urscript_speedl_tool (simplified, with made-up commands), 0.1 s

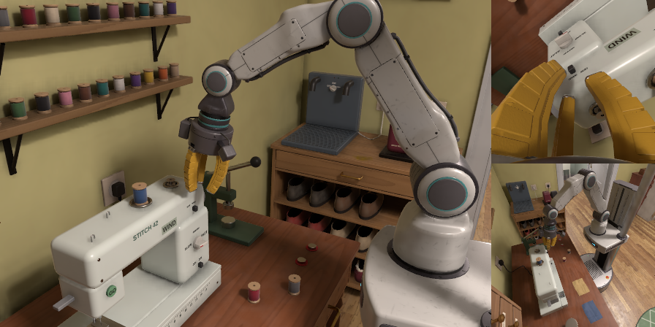R -93 404 843, -20 98 5, -73 -11 -68, 28. Camera 702, 0 38 92, 100 -1 0

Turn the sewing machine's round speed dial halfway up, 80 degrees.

speedl(in_tool([0.133, -0.066, 0.094, -0.36, -0.50, 0.13]), a=5)
rq_move(188)
